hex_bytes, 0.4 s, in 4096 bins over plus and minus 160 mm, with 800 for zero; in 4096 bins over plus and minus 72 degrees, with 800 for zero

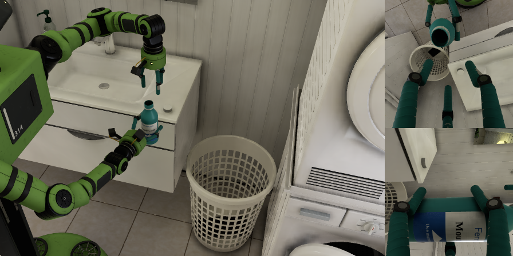R -114 988 1128, 42 0 91, -45 -87 21, 82. L -96 836 1157, 0 100 0, -100 0 10, 62. Camera 1088, 3 66 75, 100 -5 0

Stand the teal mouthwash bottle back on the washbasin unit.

7FF8007FF80080080046796B8339F0800800800649
